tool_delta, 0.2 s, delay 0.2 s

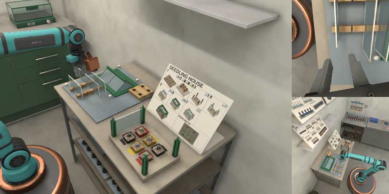R -341 671 1107, 1 100 -1, 62 0 79, 30. Base. Camera 865, 2 60 80, 100 -4 0

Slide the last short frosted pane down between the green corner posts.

R578506496500501523500
